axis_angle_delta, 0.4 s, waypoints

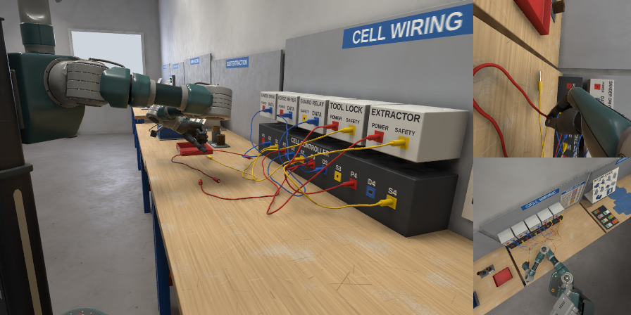R 512 -217 60, -6 -72 -70, 100 -9 1, 0, tips 15 42 125, 17 52 126, 6 45 63, -10 43 56, -22 41 51. Base. Camera -490 -848 339, 87 42 -25, 44 -90 1

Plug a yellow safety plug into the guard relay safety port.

position: -4.1 5.2 0.6; rotation: -0.44 0.09 0.89 2.8; gripper: 0.0; thumb: 0.2 2.4 -1.0; index: 0.5 -2.4 -1.1; middle: 0.0 0.0 0.1; ring: 0.0 -0.1 0.0; little: 0.0 0.0 0.0
base: 0.0 0.0 0.0
